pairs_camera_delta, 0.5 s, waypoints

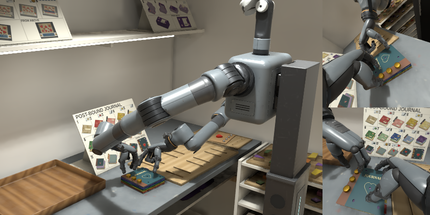R -60 264 1759, -39 91 -12, -65 -18 73, 54, tips 17 -1 124, 28 94 125, 6 44 75, -13 40 66. L -142 264 1714, 0 95 30, -68 22 -70, 35, tips 17 -21 124, 26 -72 125, 6 -73 124, -13 -40 67. Base. Camera 806, 3 -96 -27

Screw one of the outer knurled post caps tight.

R: position x=+0 y=+3 z=+1 rotation rx=+0.1 ry=-0.1 rz=-0.1 grip=-1 thumb thumb_x=+0 thumb_y=-1 thumb_z=+0 index index_x=+0 index_y=+0 index_z=-1 middle middle_x=+0 middle_y=+0 middle_z=+0 ring ring_x=+0 ring_y=+0 ring_z=+0 | L: position x=+1 y=+3 z=+2 rotation rx=+0.1 ry=+0.3 rz=-0.1 grip=+1 thumb thumb_x=+0 thumb_y=+0 thumb_z=+0 index index_x=+0 index_y=+0 index_z=+0 middle middle_x=+0 middle_y=+0 middle_z=+0 ring ring_x=+0 ring_y=+0 ring_z=+1 | base forward=+0 left=+0 turn_left=+0.0
